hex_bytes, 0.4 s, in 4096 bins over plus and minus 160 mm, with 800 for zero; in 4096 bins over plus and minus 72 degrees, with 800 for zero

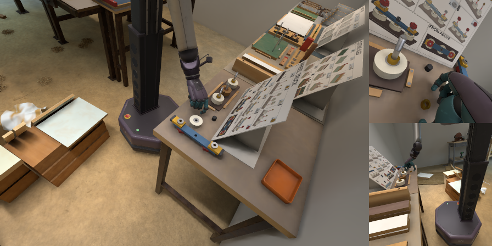R 154 579 555, 0 100 0, 56 0 -83, 41, tips 16 9 119, 15 87 120, 6 43 71, -10 41 61, -22 40 55. Base. Camera 1412, 13 78 61, 99 -17 0

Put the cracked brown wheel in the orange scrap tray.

9017EF49D80080175382C7FD80C7F780381D80480080480C8017FE82180980081E800800800
